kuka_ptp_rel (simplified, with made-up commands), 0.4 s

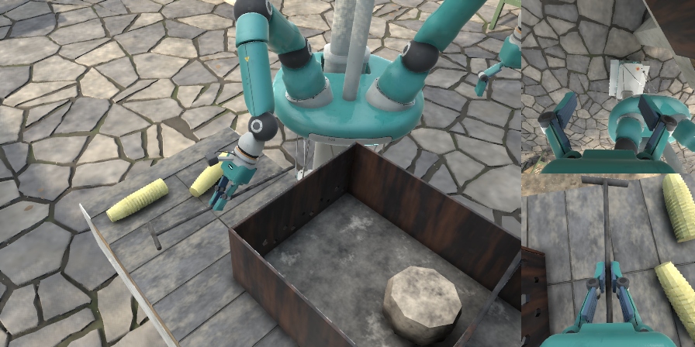R joints 6 37 101 -85 43 109, 593 -377 81, 38 -48 -79, -78 -62 0, 9. L joints -4 6 88 -20 87 5, 420 290 321, 0 0 -100, 0 -100 0, 96. Torso joints 525. Camera 1269 -205 864, -71 -6 -70, -8 100 -1

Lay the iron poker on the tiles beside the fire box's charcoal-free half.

R: PTP_REL {A1 3.49, A2 5.38, A3 -0.24, A4 -8.59, A5 -2.16, A6 7.84}
R: GRIP(0.0)
